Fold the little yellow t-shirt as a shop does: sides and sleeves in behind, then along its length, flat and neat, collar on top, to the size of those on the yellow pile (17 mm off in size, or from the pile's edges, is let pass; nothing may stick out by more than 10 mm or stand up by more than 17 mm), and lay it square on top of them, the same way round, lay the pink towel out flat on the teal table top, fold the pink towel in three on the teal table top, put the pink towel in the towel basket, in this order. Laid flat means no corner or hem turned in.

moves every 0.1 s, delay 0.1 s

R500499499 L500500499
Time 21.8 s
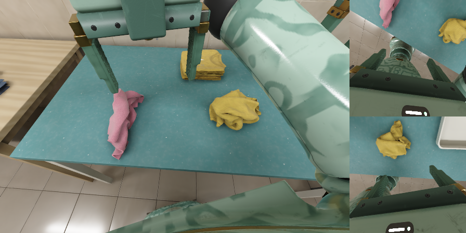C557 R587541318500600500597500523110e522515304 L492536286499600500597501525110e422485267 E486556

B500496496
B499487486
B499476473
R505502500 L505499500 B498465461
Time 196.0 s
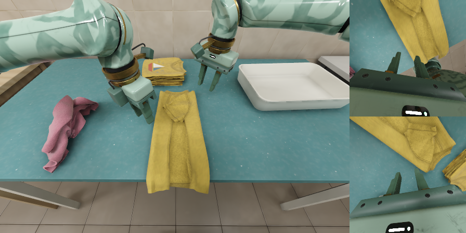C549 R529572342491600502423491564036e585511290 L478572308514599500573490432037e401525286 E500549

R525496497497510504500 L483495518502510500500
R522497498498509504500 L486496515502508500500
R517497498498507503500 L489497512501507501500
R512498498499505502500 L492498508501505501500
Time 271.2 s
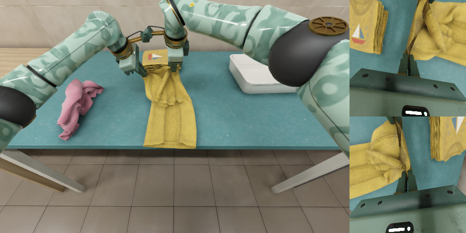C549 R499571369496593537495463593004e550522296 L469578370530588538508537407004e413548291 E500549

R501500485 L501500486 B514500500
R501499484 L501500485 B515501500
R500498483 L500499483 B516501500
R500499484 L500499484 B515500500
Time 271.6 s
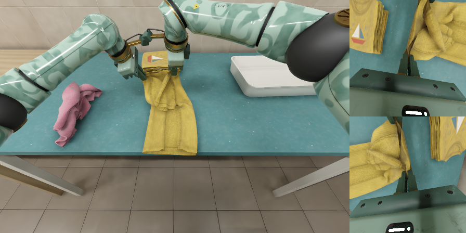C549 R499571363496593537495463593004e557520296 L469578364530588538508537407004e408549289 E500549

R501500485 L501500484 B515500500
R502499485 L501499484 B515501500
R500500486 L500500486 B514501500
R500500488 L500499488 B512500500
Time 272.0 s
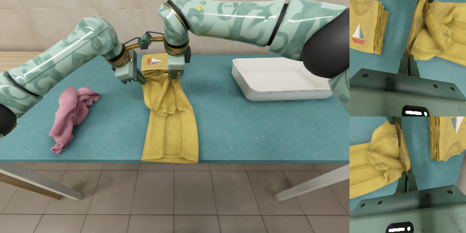C549 R500571356496593537495463593004e562518296 L470578358530588538508537407004e404549287 E500549

R501498489 L501498489 B510500500
R501498490 L501499491 B508500500
R500499492 L500499493 B507500500
R500500496 L500499496 B505501500
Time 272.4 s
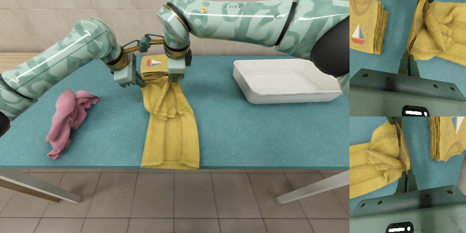C549 R500571352496593537495463593004e564517295 L470578353530588537508537407004e402550286 E500549

hold
L500499498
hold
R500499499
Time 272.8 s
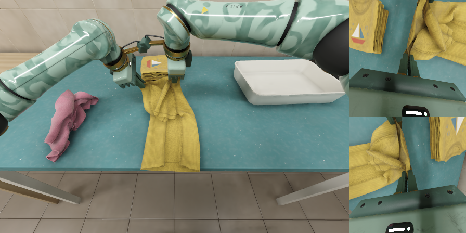C549 R500571351496593536495463593004e565517295 L470578352530588537508536407004e401550285 E500549

hold
R500499499
hold
R500499499501500500500
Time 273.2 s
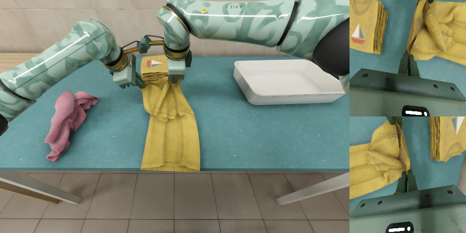C549 R500571351496593536495463593004e565517295 L470578352530588537508536407004e401550285 E500549

hold
hold
hold
R502501501499500500500 L501500502499500501500
R504503503498500501500 L502501505498500502500
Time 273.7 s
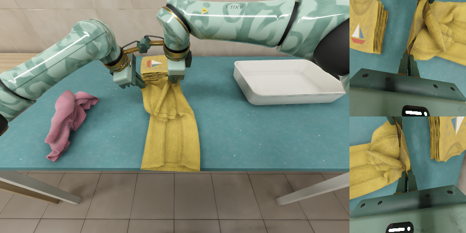C549 R500571350496593537495463593004e565517295 L470578352530588537508536407004e401550285 E500549

R506504505497500502500 L504502508497501502500
R507505506497500502500 L504503510497501503500
R508506507496500502500 L504503511497500503500
R508507507496501502500 L505503511496500503500
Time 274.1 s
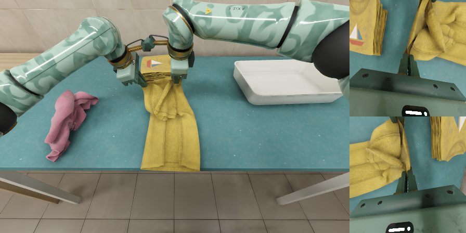C549 R502573353494594533496467594004e566519296 L471580355527590533506533406004e406548288 E500549

R509507508496501502500 L506503511496500503500
R509507508496500502500 L506503510497501504500
R509508507497500501500 L505503508498501503500
R508507507498500501500 L505504507498500503500
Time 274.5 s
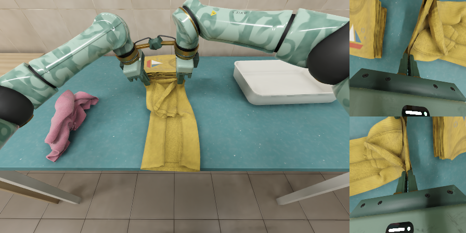C549 R505576356491596527497473596004e566522296 L473581360523593527504527404004e414546292 E500549

R508507507499500502500 L506504506498500503500
R508509508499500502500 L507504506499500503500
R509509508498501502500 L508504506499500503500
R508509508 L507505505499500503500
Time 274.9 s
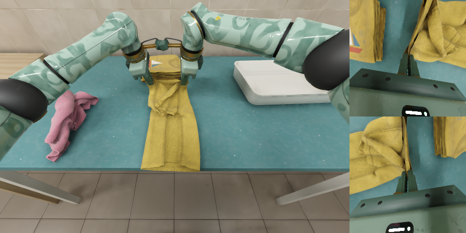C549 R509580360489596524498476597004e567525297 L476583363519595524502524403004e421545294 E500549

R509510507499500501500 L507505505499500503500
R508510507499500501500 L507505504499500502500
R508508507499500501500 L507504504499500502500
R506507505499500501500 L506504503499500502500
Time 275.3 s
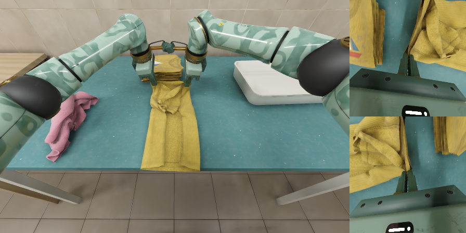C549 R513585363487597521499478598004e567529297 L479586366516596522501522402004e428544296 E500549

R505505504 L504502502
R503503503 L503501501
R501501501
hold
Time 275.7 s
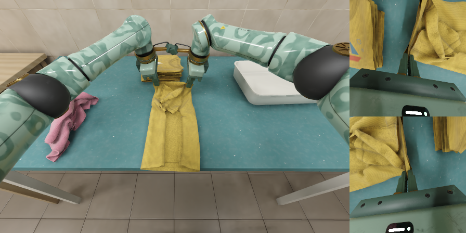C549 R515587365486597520499479598004e567531297 L481587367514597521501521402004e433544296 E500549

hold
hold
R501499498 L500500498 B501500500
R501499496 L500500496 B503500500
R500499494 L500499494 B505500500
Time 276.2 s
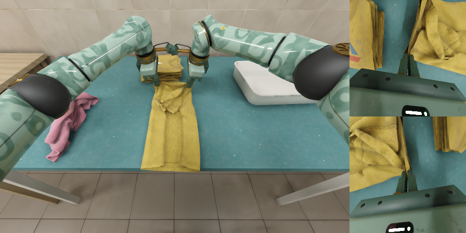C549 R515587365486597521499479598004e567531297 L481587367514597521501521402004e433544296 E500549

R500500493 L500499492 B507500500
R500499490 L500499490 B509500500
R500499489 L500499489 B511500500
R500499487 L500499487 B512500500
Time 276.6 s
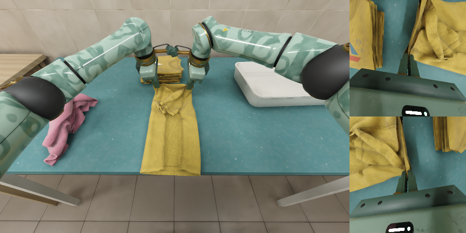C549 R515587362486597521499479598004e570530296 L481587363514597521501521402004e429545295 E500549

R500500486 L500500486 B513500500
R501499484 L500499485 B515500500
R501499485 L500500485499500501500 B515500500
R500499484 L500500484 B516500500
